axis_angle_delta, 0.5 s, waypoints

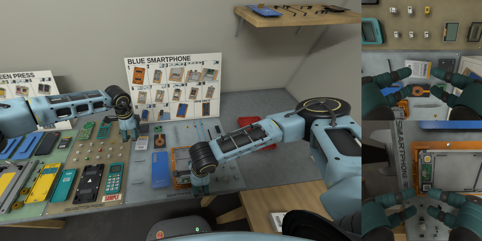R 285 -97 24, 0 -2 -100, 100 0 0, 18, tips 19 -17 109, 19 17 109, -19 17 109, -19 -16 109. L 512 157 75, 0 0 -100, 100 -2 0, 31, tips 19 23 109, 19 -24 109, -19 -24 109, -19 24 109. Base. Head -8 50. Camera 130 -10 601, 64 -8 -77, -13 -99 0

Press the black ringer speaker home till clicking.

right position: -0.5 0.0 -1.4; rotation: 1.00 -0.05 0.02 0.8; gripper: 1.7; thumb: 0.0 -0.1 0.0; index: 0.0 0.1 0.0; middle: 0.0 0.0 0.0; ring: 0.0 0.0 0.0
left position: 0.0 0.0 0.0; gripper: 3.1; thumb: 0.0 0.0 0.0; index: 0.0 0.0 0.0; middle: 0.0 0.0 0.0; ring: 0.0 0.0 0.0
base: 0.0 0.0 0.0
